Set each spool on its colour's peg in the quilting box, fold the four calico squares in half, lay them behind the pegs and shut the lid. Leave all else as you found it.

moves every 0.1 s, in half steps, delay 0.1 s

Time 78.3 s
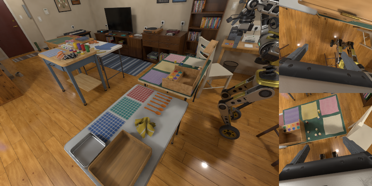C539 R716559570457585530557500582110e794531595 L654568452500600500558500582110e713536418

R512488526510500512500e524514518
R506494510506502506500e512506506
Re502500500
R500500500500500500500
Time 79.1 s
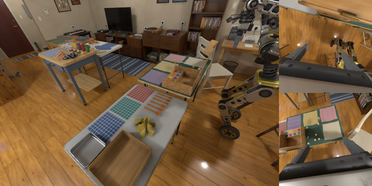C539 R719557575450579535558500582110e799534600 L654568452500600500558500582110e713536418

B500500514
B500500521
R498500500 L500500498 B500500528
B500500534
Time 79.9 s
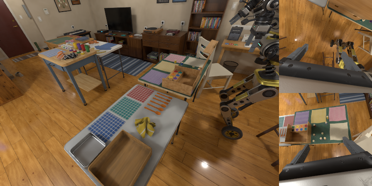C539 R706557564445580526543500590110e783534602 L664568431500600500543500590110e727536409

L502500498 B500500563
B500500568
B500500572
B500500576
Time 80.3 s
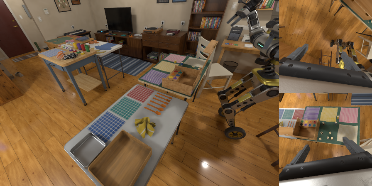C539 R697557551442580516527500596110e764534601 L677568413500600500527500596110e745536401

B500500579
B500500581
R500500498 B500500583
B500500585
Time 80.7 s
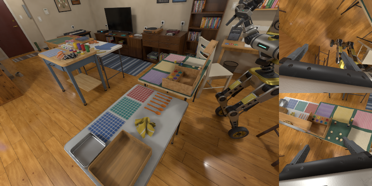C539 R686557528439580501501500600110e741534595 L703568390500600500501500600110e769536396

B500500586
B500500586
B500500586
B500500585
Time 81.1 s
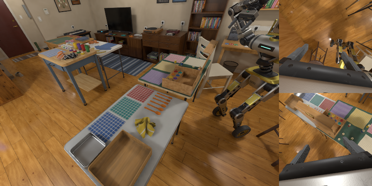C539 R682557503441580485476500597110e718534583 L734568375500600500476500597110e795536397

B500500584
B500500582
B500500580
B500500576
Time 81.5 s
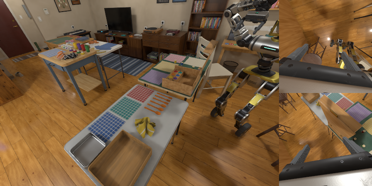C539 R684557480447580471453500588110e700534565 L766568368500600500453500588110e820536404

B500500572
B500500568
B500500564
B500500559
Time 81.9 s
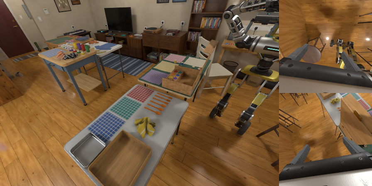C539 R690557460454580461435500576110e687534547 L794568368500600500435500576110e840536416

B500500554
R498500502 L498500500 B500500548
B500500542
B500500536
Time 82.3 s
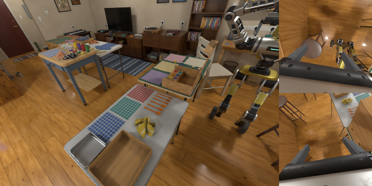C539 R697557447461580454424500565110e681534531 L814568372500600500424500565110e853536427

B500500529
B500500522
L498500500 B500500515
R498500502 B500500508
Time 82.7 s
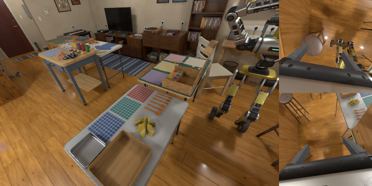C539 R702557441464580451419500559110e678534523 L824568375500600500419500559110e859536434

B501500502
B504500500
B509500500
B515500500
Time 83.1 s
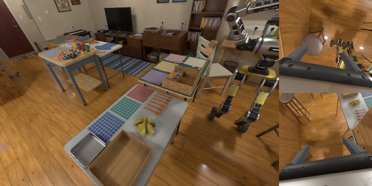C539 R701557440465579451419500558110e677534521 L824568375500600500419500558110e859536434

B521500500
L498500498 B526500500
B530500500
R500500498 B534500499
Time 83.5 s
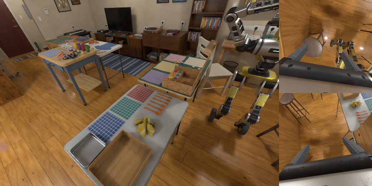C539 R696557432465579451419500558110e673534514 L819568367500600500419500558110e854536428

B539500499
B543500500
B547500500
B551500499
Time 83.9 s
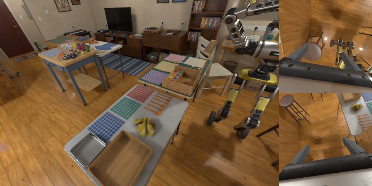C539 R686557418465579451419500558110e663534501 L808568353500600500419500558110e845536414

B555500499
B559500500
B562500500
B565500499
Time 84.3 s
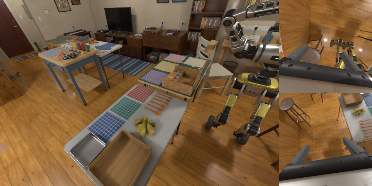C539 R672557399465579451419500558110e650534483 L794568334500600500419500558110e831536395

B567500499
B570500499
B572500499
B573500499
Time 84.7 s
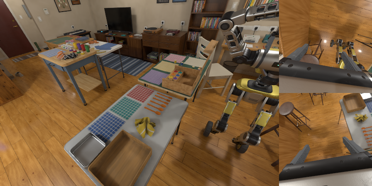C539 R655557376464579451419500559110e633534460 L777568310500600500419500559110e814536372

B574500500
B575500500
B576500499
B577500499
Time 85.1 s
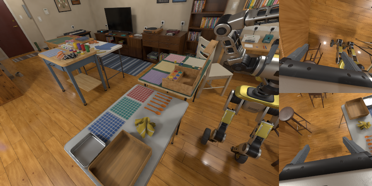C539 R636557350464580451419500559110e615534434 L758568284500600500419500559110e796536346

B577500499
B576500499
B575500499
B574500500
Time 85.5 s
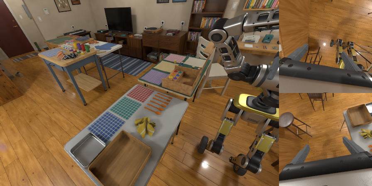C539 R619557327464580451419500559110e595534408 L741568261500600500419500559110e776536319

B572500500
B571500499
B569500499
B566500499
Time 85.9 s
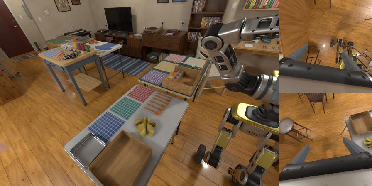C539 R598557299464580451419500559110e577534383 L720568232500600500419500559110e758536294

B563500500
B560500500
B557500499
B554500499
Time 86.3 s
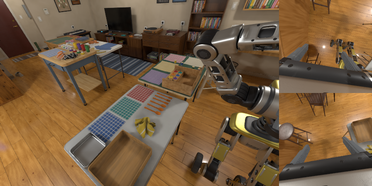C539 R582557277464580451419500559110e561534361 L704568211500600500419500559110e741536272

B550500499
B545500500
B541500500
B537500500
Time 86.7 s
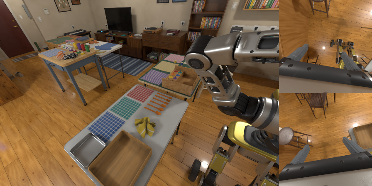C539 R570557261464580451419500559110e548534344 L691568194500600500420500559110e728536254

B533500499
B528500500
B522500500
B517500500
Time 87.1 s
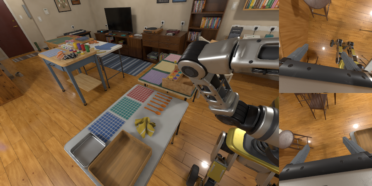C539 R562557250464580451420500559110e540534332 L683568183500600500420500559110e720536243

B512500500
B508500500
hold
hold
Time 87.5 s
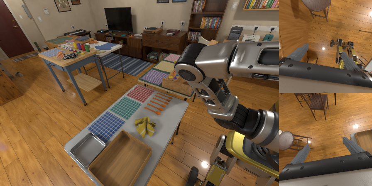C539 R559557246464580451420500559110e536534328 L681568179500600500420500559110e716536238

hold
hold
hold
hold
L502502500500498502500
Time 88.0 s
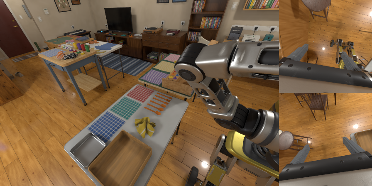C539 R559557247464580451420500559110e536534328 L681568180500600500420500559110e716536238

L506508500500496504500
L512514500502492506500
L514522498504488508500e526524494
L516530498504486512500e534534493
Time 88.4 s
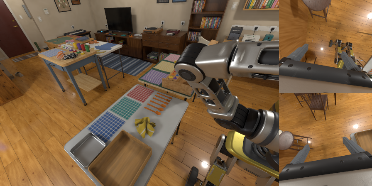C539 R559557247464580451420500559110e536534328 L682570180497600500418498557110e718537239

L518538498506484514500e540544493
L514544500508482516500e542552491
L506552500510480518500e544560487
L498560498510480520500e544568483
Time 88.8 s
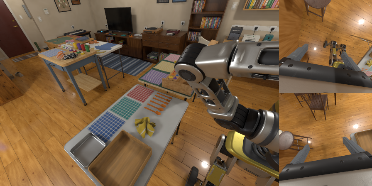C539 R559557247464580451420500559110e536535328 L685579179485599504412485545110e726546237

L486564500512480520500e540576477
L472566502514482520500e532584471
L458566503516486520500e523590462
L444566507516490518500e513592456
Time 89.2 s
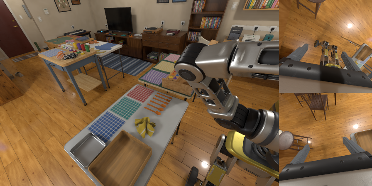C539 R559557247464580451420500559110e536534328 L681592180469595510410468530110e735562232

L434562511516496514500e501592450
L426556513514500510500e487586444
L420550515510504504500e473576438
L412540519506510500500
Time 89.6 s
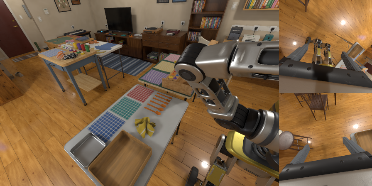C539 R559557247464580451420500559110e536534328 L669604181460590518413457523110e735581222

Re500500498 L406530525502512498500e449554433
L402518528496514496500e443538433
L401506534490516494500e431522435
L405500539486516492500e427506439
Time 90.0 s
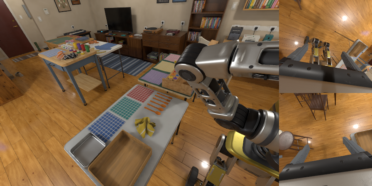C539 R559557247464579451420500559110e536534328 L647611187465591522415459532110e725593207

L411494539482514492500e423490445
L417490541478514492500e423482451
L427488541474512490500e423472461
L435486539472510492500e428464469
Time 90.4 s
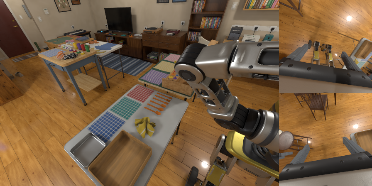C539 R559557247464580451420500559110e536535328 L628610196473596512416471546110e708592195

L445484537472510494500e432454479
L453486533474508494500e438454485
L462486529474506494500e444456489
L470488524476506496500e452458495
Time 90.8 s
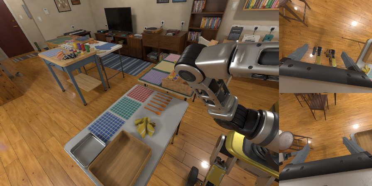C539 R559557247464580451420500559110e536535328 L617606203480598494418487555110e693583190

L476490520478504496500e464464497
L482492516482504498500e470468502
L486494512486502498500e478476502
L492494508490502500500e484484502
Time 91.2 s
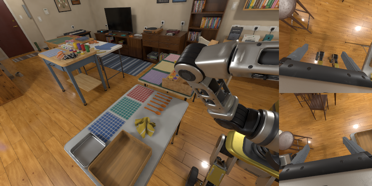C539 R559557247464580451420500559110e536534328 L612605207482596479419498559110e684575189

Le492492502
hold
L500502500
hold
hold
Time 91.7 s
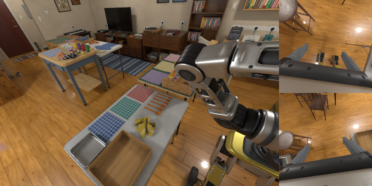C539 R559557247464580451420500559110e536534328 L611604208482595476420500560110e682573190

hold
B506500500
B515500500
B525500500
B533500500
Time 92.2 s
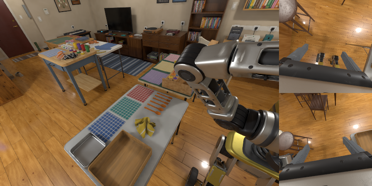C539 R558557245464579451420500559110e535534326 L610604206482595476420500560110e681573187

B542500500
B549500500
B556500499
B561500499
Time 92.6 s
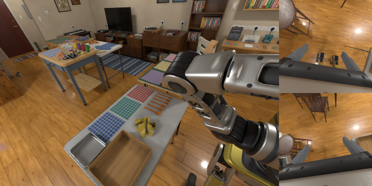C539 R548557231464579451420500559110e524534312 L600604192482595476420500560110e671573174

B565500500
B568500500
B570500500
B571500499
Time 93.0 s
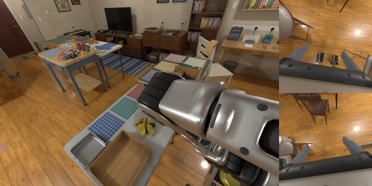C539 R531557209464579451420500560110e508534290 L583604170482595476420500560110e654573152

B570500499
B568500500
B564500500
B560500500
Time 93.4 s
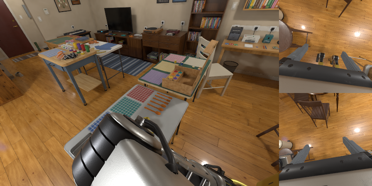C539 R513557185464580451420500560110e490534266 L565604146482596477420500560110e636573128

B554500500
B548500500
B540500499
B532500499
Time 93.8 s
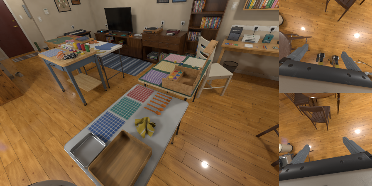C539 R499557166464580451420500560110e476534247 L551604127482596477420500560110e622573109

B523500500
B513500500
B505500499
B504500496
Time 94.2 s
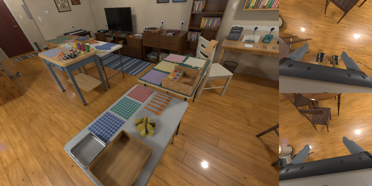C539 R493557158464580451420500560110e470534239 L545604119482596477420500560110e616573100

B508500490
B514500482
B520499474
L498500500 B526499468
